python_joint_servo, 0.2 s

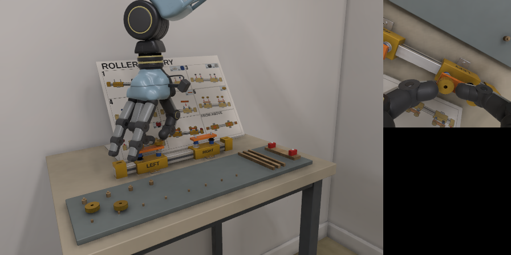R joints 45 68 38 66 -42 59 -68, 825 -369 70, 0 0 -100, 43 90 0, 22, tips 0 -24 159, 30 109 169, 0 21 160, -30 110 168. Torso joints 621. Camera 618 261 272, 18 -95 -26, -98 -17 -5
arm.servo_j([0.784, 1.185, 0.669, 1.159, -0.735, 1.029, -1.187])
arm.gripper.move(0.022)
arm.move_thumb(0.000, -0.024, 0.159)
arm.move_index(0.030, 0.109, 0.169)
arm.move_middle(0.000, 0.021, 0.160)
arm.move_ring(-0.030, 0.110, 0.168)
torso.move(0.621)

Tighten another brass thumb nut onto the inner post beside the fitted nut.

arm.servo_j([0.821, 1.211, 0.751, 1.161, -0.814, 1.060, -1.537])
arm.gripper.move(0.023)
arm.move_thumb(0.000, -0.025, 0.159)
arm.move_index(0.030, 0.122, 0.159)
arm.move_ring(-0.030, 0.123, 0.159)
torso.move(0.619)
